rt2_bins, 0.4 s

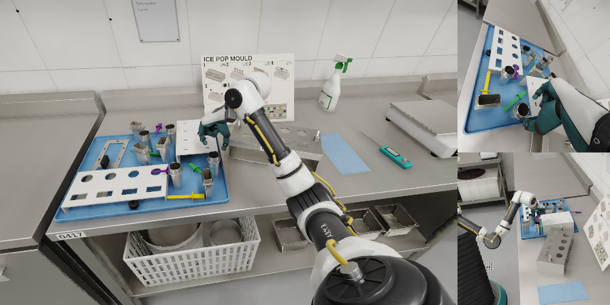R 522 -367 1041, 0 0 -100, 88 48 0, 31, tips 15 15 124, 15 78 125, 7 44 74, -10 40 66, -21 39 60. Base. Head -38 39. Camera 74 -58 1468, 59 -48 -65, -62 -78 2

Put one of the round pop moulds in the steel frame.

0 128 130 96 128 128 128 172 128 128 128 128 128 128 128 128 128 128 128 128 128 128 128 128 128 128 128 128
